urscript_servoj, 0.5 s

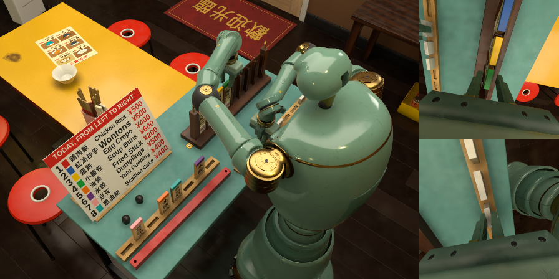R joints 84 19 -103 125 -143 101 -22, 302 -35 845, 0 0 -100, -99 -17 0, 11. L joints 101 -4 -90 60 127 -111 19, 540 -53 984, 0 0 -100, 99 17 0, 31. Torso joints 297. Base. Camera -263 747 2119, 45 -39 -80, -66 -75 1
servoj([1.4699, 0.3241, -1.7906, 2.1772, -2.4906, 1.7704, -0.3876]) # right
rq_move(230) # right
servoj([1.7572, -0.0676, -1.5633, 1.0410, 2.2250, -1.9429, 0.3363]) # left
rq_move(184) # left
set_torso([0.297])
set_base([0.000, 0.000, 0.0000])

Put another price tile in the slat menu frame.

servoj([1.4995, 0.3231, -1.7657, 2.1957, -2.4595, 1.7929, -0.3891]) # right
rq_move(255) # right
servoj([1.8073, -0.0320, -1.5548, 1.1011, 2.2880, -1.9832, 0.3835]) # left
set_base([0.000, 0.000, -0.0001])
